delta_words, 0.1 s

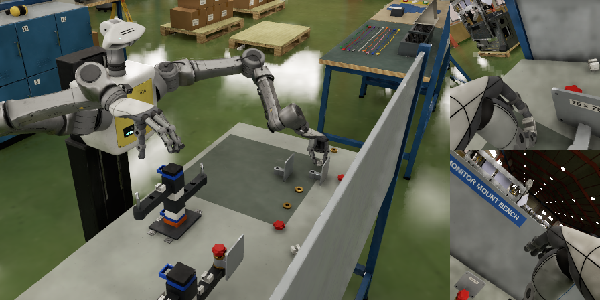R -151 504 884, 35 89 -28, 77 -45 -46, 104, tips 9 -10 133, 25 112 135, 6 113 135, -11 113 131. L 399 898 1497, 11 97 -24, -93 1 -38, 9, tips 16 -32 134, 23 -67 136, 7 -47 70, -11 -45 62. Base. Camera 940, 1 50 87, 100 -1 0

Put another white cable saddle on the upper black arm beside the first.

R left 1 tipaway 0t500500500i500500500m500500500r500500500 L left 30 up 33 near 22 cw 3 close 9t504472490i499528488m500500499r500499499 B500500500
